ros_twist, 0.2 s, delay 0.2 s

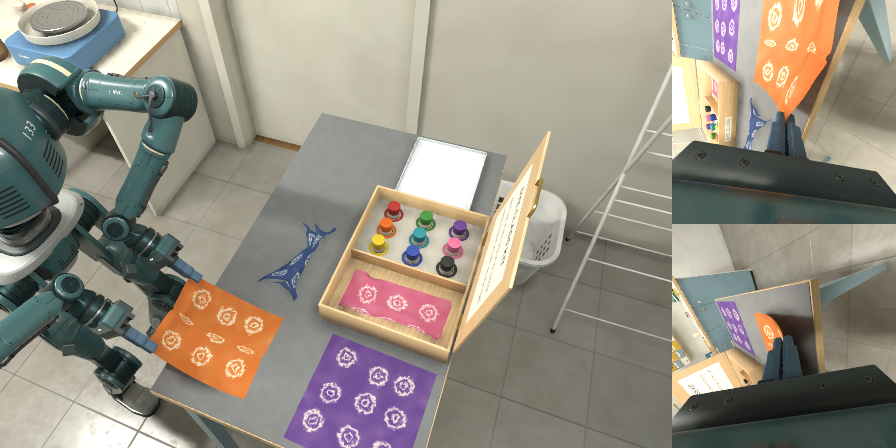R 428 -152 83, 72 1 -70, -69 -2 -72, 2. L 426 33 82, 72 2 -69, -69 -2 -72, 2. Base. Camera 1017 -402 1091, -27 55 -79, 92 38 -5

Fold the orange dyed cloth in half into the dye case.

right_twist: {linear: {x: 0.007, y: -0.001, z: 0.023}, angular: {x: 0.03, y: 0.02, z: -0.01}}
right_gripper: {position: 0.000}
left_twist: {linear: {x: 0.001, y: 0.000, z: 0.023}, angular: {x: 0.00, y: 0.06, z: -0.01}}
left_gripper: {position: 0.000}
cmd_vel: {linear: {x: 0.000, y: 0.000}, angular: {z: 0.00}}
